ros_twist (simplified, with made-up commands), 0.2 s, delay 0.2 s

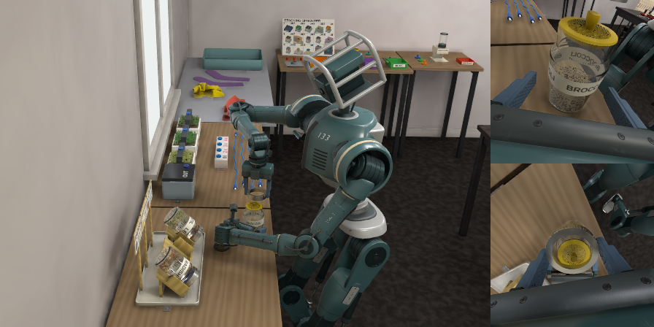R 277 -147 168, -1 0 -100, -86 51 1, 73. L 312 -108 52, -67 -66 -34, -70 71 0, 106. Base. Camera 848 1614 1193, -26 -86 -44, -96 27 2

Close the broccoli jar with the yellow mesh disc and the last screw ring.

right_twist: {linear: {x: 0.000, y: 0.000, z: 0.000}, angular: {x: 0.00, y: 0.00, z: 0.00}}
right_gripper: {position: 0.062}
left_twist: {linear: {x: -0.019, y: -0.017, z: -0.014}, angular: {x: 0.00, y: 0.00, z: 0.00}}
left_gripper: {position: 0.066}
cmd_vel: {linear: {x: 0.000, y: 0.000}, angular: {z: 0.00}}
